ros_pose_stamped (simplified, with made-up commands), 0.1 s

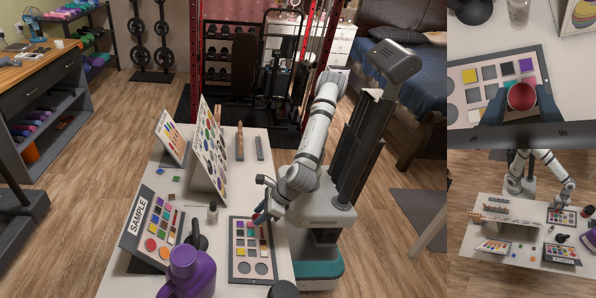R 368 379 886, 42 -14 -90, -20 -98 6, 40. Camera 553 981 1607, -7 -80 -59, -100 5 5
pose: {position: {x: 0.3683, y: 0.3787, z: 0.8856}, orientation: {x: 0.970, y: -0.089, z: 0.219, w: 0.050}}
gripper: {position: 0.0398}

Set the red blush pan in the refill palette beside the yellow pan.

pose: {position: {x: 0.3837, y: 0.4296, z: 0.8785}, orientation: {x: 0.975, y: 0.030, z: 0.219, w: 0.023}}
gripper: {position: 0.0349}
